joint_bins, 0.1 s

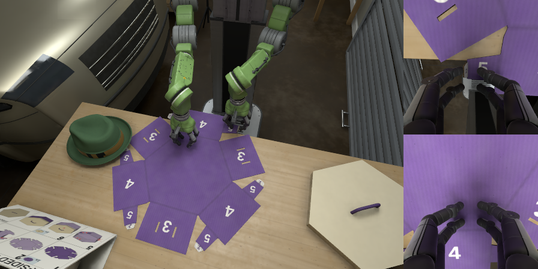R joints -14 4 47 46 143 110 -111, 564 -82 20, 11 0 -99, -1 -100 0, 24, tips 18 -20 147, 18 20 147, -18 19 147, -18 -20 147. L joints -16 -20 48 76 129 132 -123, 428 109 18, 1 4 -100, 0 -100 -4, 23, tips 18 18 146, 18 -21 147, -18 -20 146, -18 20 147. Torso joints 752. Base. Camera 1042 181 868, -52 -20 -83, -27 96 -6

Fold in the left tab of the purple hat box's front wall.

128 128 128 128 128 128 128 49 128 128 128 128 128 128 128 128 128 128 128 128 122 129 129 125 120 130 130 45 128 128 128 128 128 128 128 128 128 128 128 128 128 128 128 128
